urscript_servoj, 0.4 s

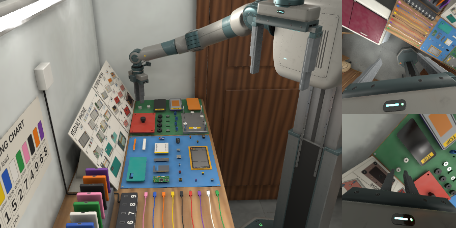R joints -15 64 18 48 -110 75 -49, 254 -885 56, 0 1 -100, -3 100 1, 32. L joints 116 37 -88 112 -64 98 -103, 500 152 562, 0 0 -100, 0 -100 0, 128. Torso joints 938. Base. Camera 1152 577 843, -54 -70 -46, -79 62 -2
servoj([-0.2581, 1.1145, 0.3153, 0.8298, -1.9139, 1.3027, -0.8608]) # right
rq_move(190) # right
servoj([2.0213, 0.6469, -1.5314, 1.9572, -1.1181, 1.7148, -1.7898]) # left
rq_move(0) # left
set_torso([0.938])
set_base([0.000, 0.000, 0.0000])

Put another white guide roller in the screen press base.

servoj([-0.2021, 1.1027, 0.2670, 0.7770, -1.9296, 1.2731, -0.8875]) # right
servoj([2.0203, 0.6469, -1.5318, 1.9577, -1.1183, 1.7141, -1.7894]) # left
set_base([0.000, 0.000, 0.0005])
